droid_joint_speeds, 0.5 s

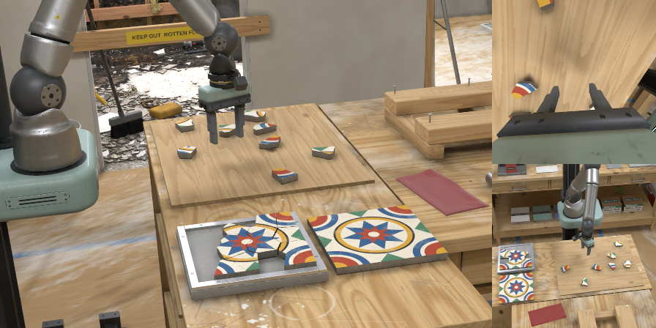R joints -33 24 -34 125 21 37 52, 441 23 71, -1 -1 -100, -93 -37 1, 58. Torso joints 536. Base. Camera 200 -1729 723, 15 91 -38, 98 -18 -5

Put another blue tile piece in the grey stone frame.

[-0.65, 0.26, -0.15, -0.32, 0.24, 0.18, 1.35, 0.47, 0.001, 0.000, 0.000, 0.000]
